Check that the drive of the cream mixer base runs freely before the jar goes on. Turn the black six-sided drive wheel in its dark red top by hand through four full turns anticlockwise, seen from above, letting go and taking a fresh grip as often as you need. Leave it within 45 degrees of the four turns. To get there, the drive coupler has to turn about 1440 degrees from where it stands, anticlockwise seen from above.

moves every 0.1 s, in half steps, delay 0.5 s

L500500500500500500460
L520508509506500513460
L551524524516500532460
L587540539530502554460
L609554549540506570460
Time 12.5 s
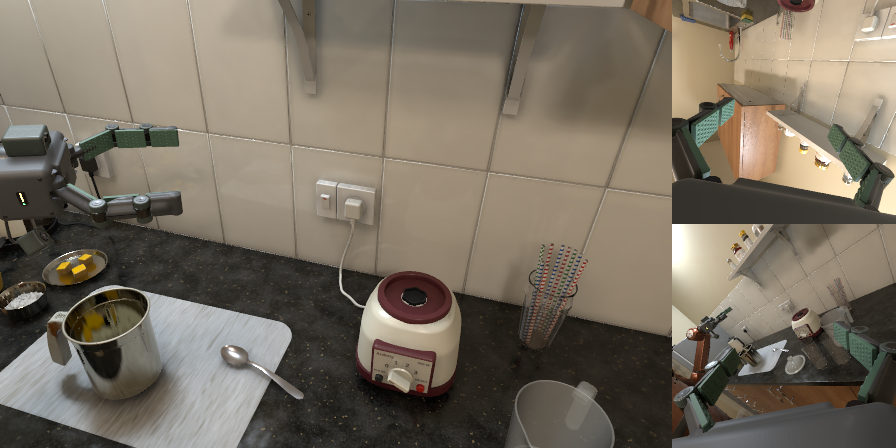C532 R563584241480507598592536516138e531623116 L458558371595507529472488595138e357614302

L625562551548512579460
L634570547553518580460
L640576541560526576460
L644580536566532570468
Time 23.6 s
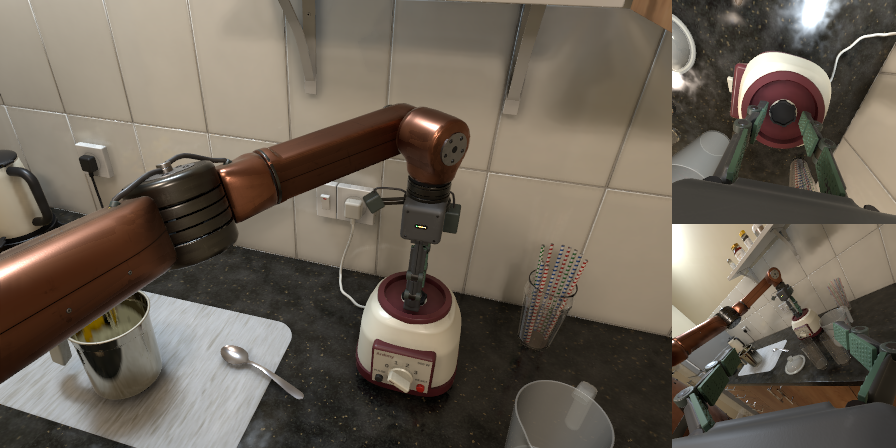C532 R563584241480507598592536516138e531623116 L538626396500600500540500592053e462565356

L499500498500636500500
L499500498500596500500
L498500501500550500500
hold
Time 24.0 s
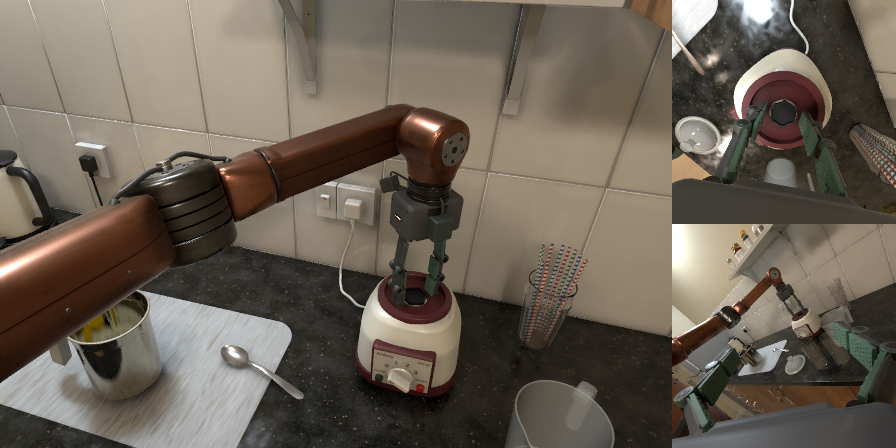C532 R563584241480507598592536516138e531623116 L539626396500600500596500528053e461565356

L500498500
hold
L501500497500500500482
hold
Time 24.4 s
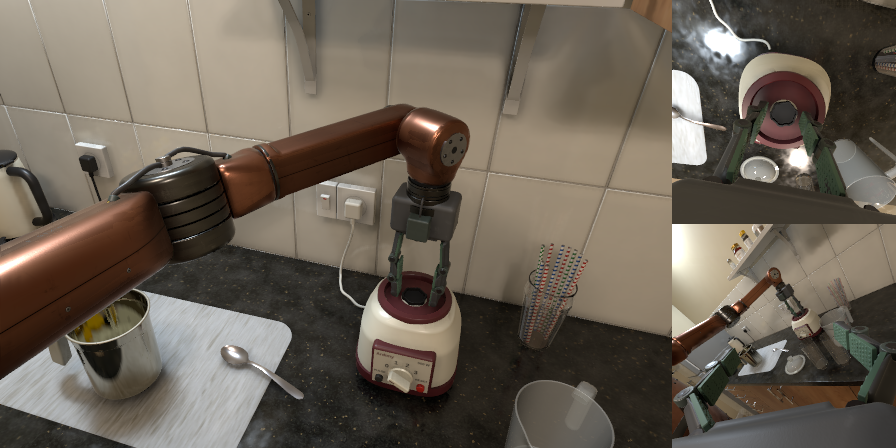C532 R563584241480507598592536516138e531623116 L538626396500600500591500458053e461564356

hold
hold
L500498500
hold
L500498500500500500491
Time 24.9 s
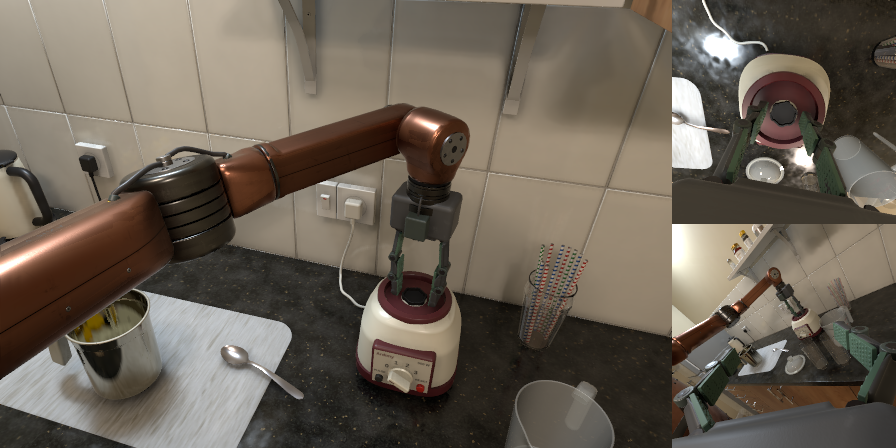C532 R563584241480507598592536516138e531623116 L538626396500600500589500455053e461563356

hold
L500498500500492500500
L500498500500452500500
L500498500500404500500e503510498
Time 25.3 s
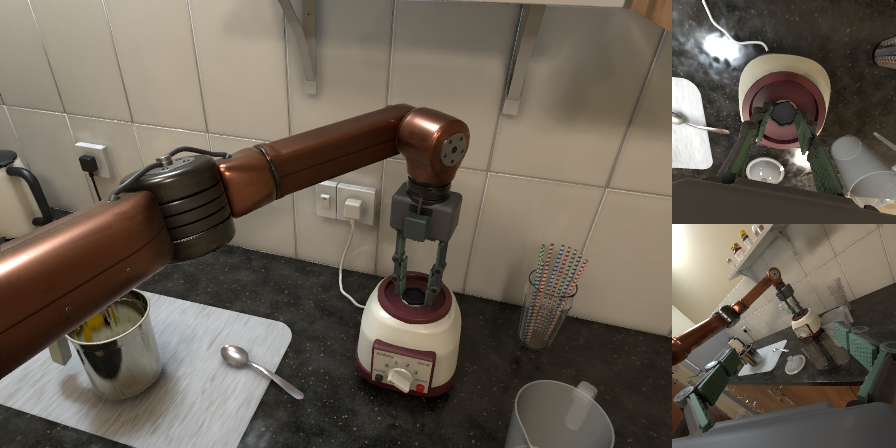C532 R563584241480507598592536516138e531623116 L538626396500600500589500455040e461563356

L500498500500370500500
L500498500500358500500
L500498500500356500500
L500498500500354500500
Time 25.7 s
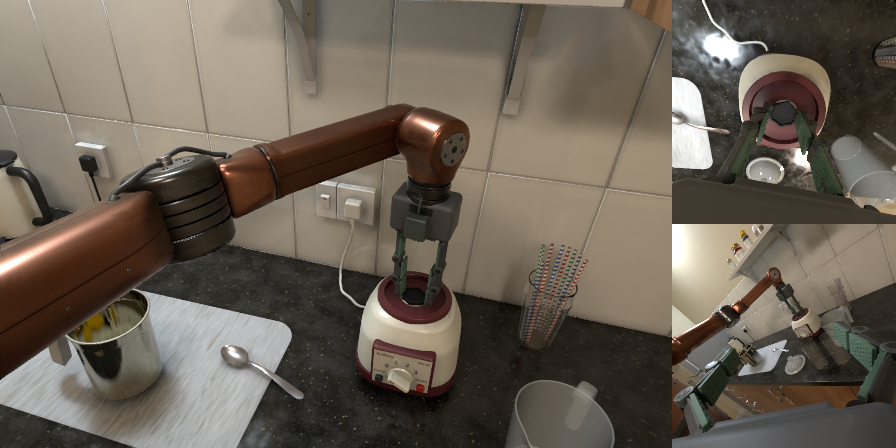C532 R563584241480507598592536516138e531623116 L538626396500600500590500456040e461563356

L500498500500354500500
L500498500500354500500
L500498500500356500500
L500498500500356500500
